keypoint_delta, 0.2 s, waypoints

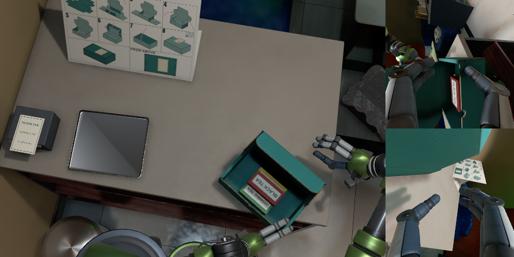R 359 1204 312, -83 33 46, -17 -92 36, 36, tips 0 -27 146, 12 26 146, -12 26 146. L 246 1268 98, 81 41 41, -37 91 -18, 58, tips 0 38 145, 12 -37 147, -12 -37 147. Base. Camera 1365, 0 96 29, 100 0 0

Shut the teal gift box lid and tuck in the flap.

R518503526486483490494492488t500500500i500500500m500501500 L518501516499504499503495501t500500500i500500500m500500500 B500500500
